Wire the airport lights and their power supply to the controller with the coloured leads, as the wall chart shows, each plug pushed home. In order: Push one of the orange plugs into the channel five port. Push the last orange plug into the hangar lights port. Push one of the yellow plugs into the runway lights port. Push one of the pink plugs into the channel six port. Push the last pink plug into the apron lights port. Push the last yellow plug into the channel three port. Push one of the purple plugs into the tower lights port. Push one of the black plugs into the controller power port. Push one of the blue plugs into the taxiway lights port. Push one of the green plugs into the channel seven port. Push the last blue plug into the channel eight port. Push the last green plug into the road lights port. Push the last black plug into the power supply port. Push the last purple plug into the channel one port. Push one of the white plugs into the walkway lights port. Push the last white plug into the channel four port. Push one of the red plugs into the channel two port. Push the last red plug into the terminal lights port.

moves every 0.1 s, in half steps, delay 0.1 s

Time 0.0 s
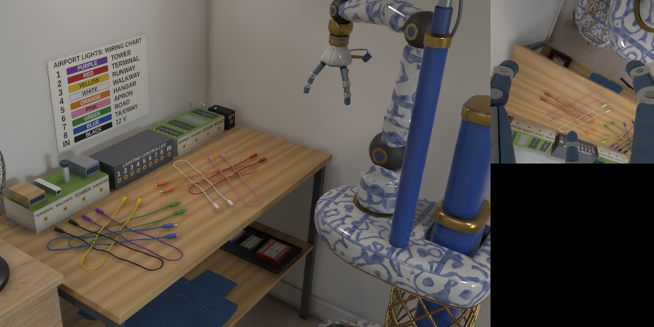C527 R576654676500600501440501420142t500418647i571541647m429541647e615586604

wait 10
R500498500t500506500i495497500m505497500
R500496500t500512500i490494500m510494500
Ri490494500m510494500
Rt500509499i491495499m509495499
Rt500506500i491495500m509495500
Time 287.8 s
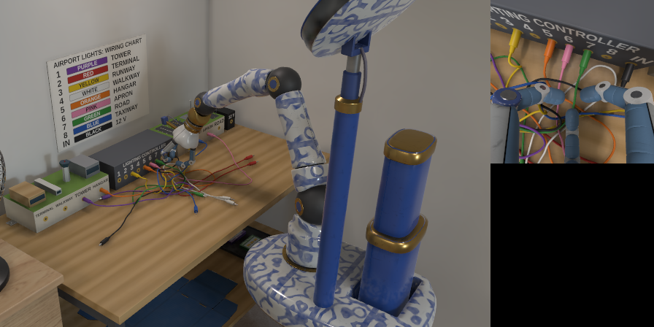C527 R451723683456590509566525571024t500482632i518509633m482511634e535632630

R585490432504418476500e541482487
R565496430503410483500i499500500
R548500427503406489500
R537504427501406493500
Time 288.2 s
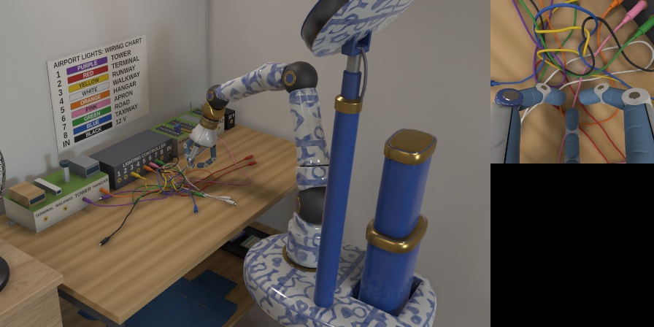C527 R469720669471595492521514597020t500482632i516509633m484509633e544628626

R527508429500406494500
R519512432499406496500
R506518433496406496500e492518528
R493524438493410496500e481528540
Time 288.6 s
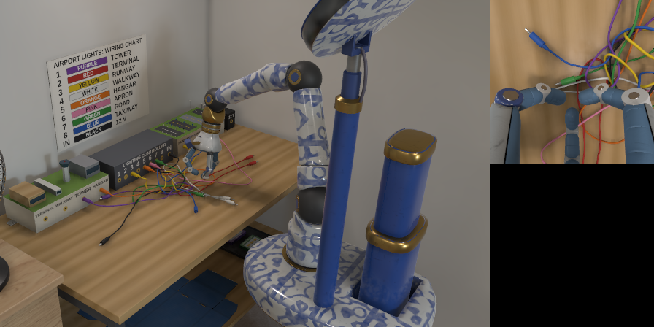C527 R475722654485597479457513589020t500482632i515509633m485509633e546627626

R484526448493420496500e468534542
R479524455493432496500
R482520464493446496500
R487516473496458496500
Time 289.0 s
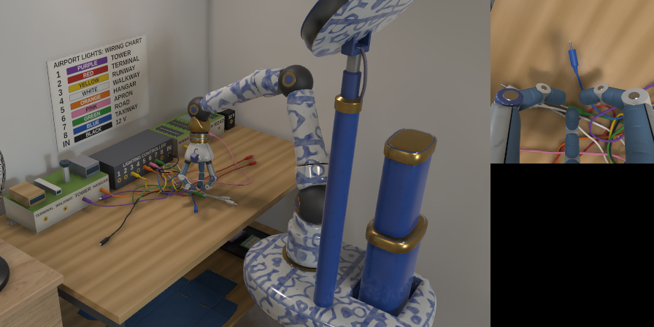C527 R473727642503596471415518550020t500482632i515509633m485509633e540633633

R493510485497476497500
hold
hold
hold
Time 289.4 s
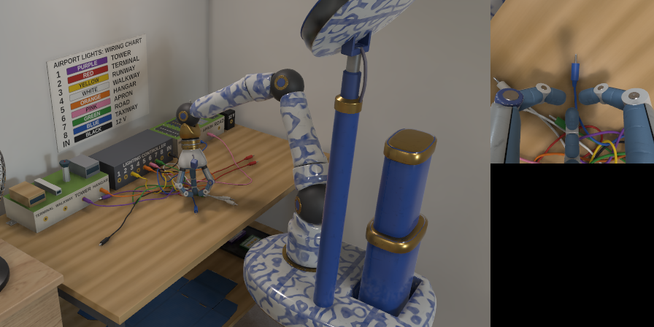C527 R472729638511595470408521532020t500482632i515509633m485509633e536637636

Rm508496502
Rm509495499
Rm513493490
Rm513493489
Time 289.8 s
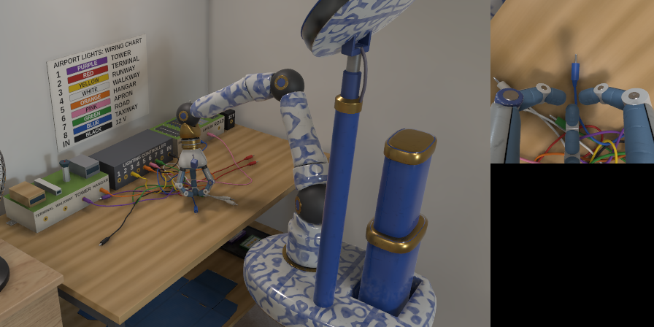C527 R472729639511595470408521532015t500483632i515509633m491505634e536637636

Rm512493488
Rm511494487
Rm510494487
Rm509495486
